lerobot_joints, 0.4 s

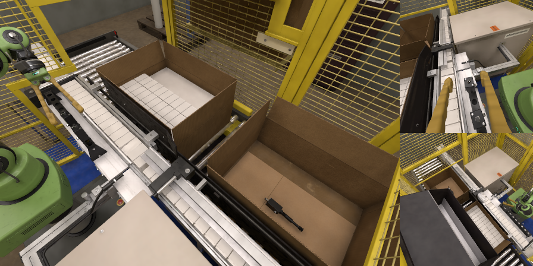R joints -13 -27 115 -45 102 -77, 322 -117 1043, -6 -73 -68, -100 8 0, 70. Torso joints 137. Camera 310 -747 1515, 45 42 -79, 68 -73 0
{"j1.pos": -13.5, "j2.pos": -26.6, "j3.pos": 114.6, "j4.pos": -45.5, "j5.pos": 102.5, "j6.pos": -77.0, "grip.pos": 73, "t1.pos": 136.7}

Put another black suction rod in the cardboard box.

{"j1.pos": -13.0, "j2.pos": -25.6, "j3.pos": 117.1, "j4.pos": -45.5, "j5.pos": 102.2, "j6.pos": -77.3, "grip.pos": 67, "t1.pos": 136.7}
